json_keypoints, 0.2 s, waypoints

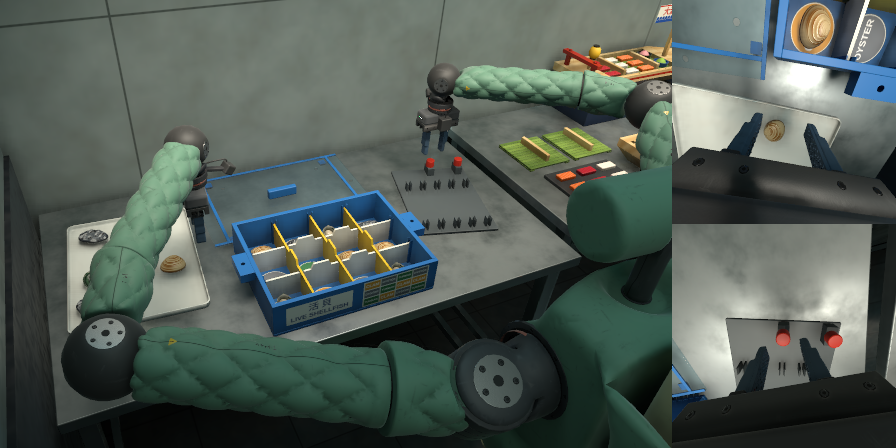R 882 -184 92, 0 0 -100, 0 -100 0, 44. L 728 528 116, 0 0 -100, -100 7 0, 59. Base. Camera -316 689 929, 71 -34 -61, -41 -91 4
{"right": {"points": [881.8, -183.9, 211.7, 881.9, -152.2, 91.6, 882.0, -215.9, 91.8]}, "left": {"points": [728.8, 528.1, 236.0, 689.1, 530.4, 116.1, 767.8, 524.7, 115.9]}, "base": [0.0, 0.0, 0.000]}

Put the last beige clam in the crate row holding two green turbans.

{"right": {"points": [881.6, -183.7, 211.4, 882.0, -151.9, 91.4, 882.1, -215.7, 91.4]}, "left": {"points": [741.5, 588.9, 188.3, 702.5, 592.0, 68.3, 780.5, 585.9, 68.3]}, "base": [0.0, 0.1, 0.000]}
